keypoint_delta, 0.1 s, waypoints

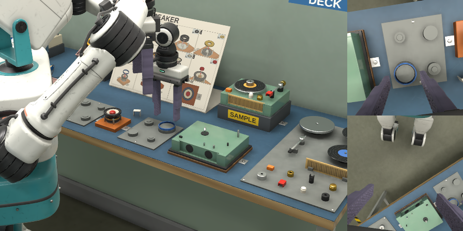R -79 564 1338, 0 100 0, -23 0 97, 128. L -22 801 1619, 0 100 0, -83 0 56, 61. Camera 1684, 0 45 89, 100 0 0

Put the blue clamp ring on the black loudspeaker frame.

R499500501500500499499500499 L500515500500500501499500500
